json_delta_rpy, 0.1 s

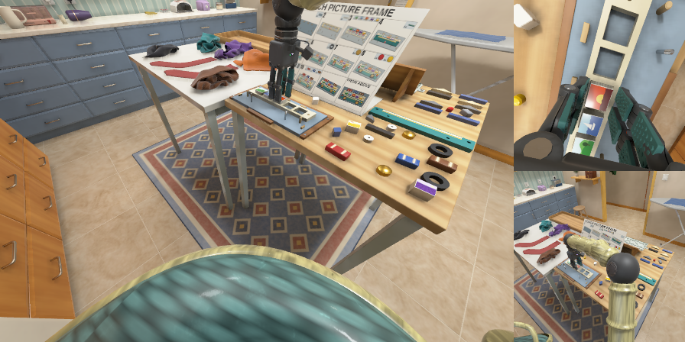R 698 185 876, 0 -1 -100, -91 42 0, 39. Base. Camera 111 30 1135, 62 25 -74, 38 -92 0

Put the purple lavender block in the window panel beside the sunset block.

{"arm": {"position": {"x": -6.6, "y": -10.8, "z": 6.7}, "rotation": {"roll": 0.2, "pitch": 0.0, "yaw": 0.3}}}
